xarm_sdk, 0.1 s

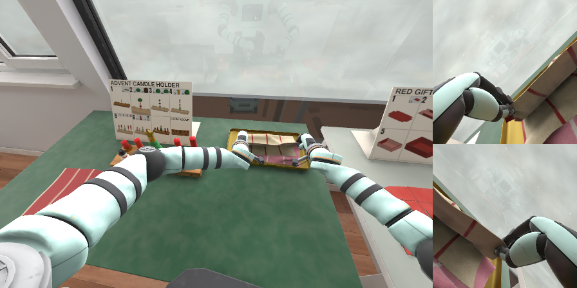R 709 -181 65, 52 8 -85, 84 12 52, 0, tips 17 40 102, 16 47 105, 3 42 103. L 674 59 63, 52 7 -85, -84 -12 -52, 0, tips 13 -38 104, 19 -43 106, 4 -40 104. Base. Head 15 38. Camera 156 22 587, 66 21 -72, 26 -97 -4
right.set_servo_cartesian([709.3, -181.3, 64.8, 148.5, -0.1, 98.2])
right.set_gripper_position(0)
right.move_thumb(17.5, 40.2, 101.5)
right.move_index(16.4, 46.9, 105.4)
right.move_middle(3.1, 42.1, 103.3)
left.set_servo_cartesian([674.1, 58.9, 63.2, -148.5, 0.0, -81.7])
left.set_gripper_position(0)
left.move_thumb(12.7, -38.2, 103.9)
left.move_index(18.9, -42.6, 105.7)
left.move_middle(3.8, -39.7, 104.1)
base.move(0.0, 0.0, 0.0)
head.move(15.1, 37.9)

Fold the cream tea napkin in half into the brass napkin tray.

right.set_servo_cartesian([704.9, -182.2, 55.0, 149.1, 0.0, 98.3])
right.move_thumb(15.6, 56.5, 92.6)
right.move_index(16.5, 28.7, 97.0)
right.move_middle(3.4, 38.0, 101.0)
left.set_servo_cartesian([669.2, 58.9, 53.2, -149.2, -0.1, -81.7])
left.move_thumb(16.5, -63.6, 89.9)
left.move_index(15.5, -22.5, 94.9)
left.move_middle(4.2, -32.9, 100.2)
base.move(0.1, 0.0, 0.0)
head.move(15.2, 37.9)
